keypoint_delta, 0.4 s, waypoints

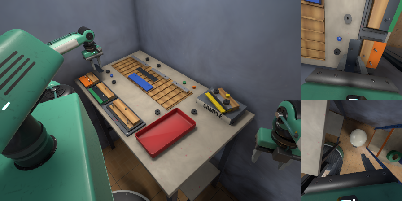R 311 531 261, 0 100 -1, 92 0 -39, 61. L -387 571 946, 0 100 1, -79 1 -62, 31. Base. Camera 652, -6 68 73, 100 9 0

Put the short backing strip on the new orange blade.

R500500500 L432504446506500504492501493 B500500500
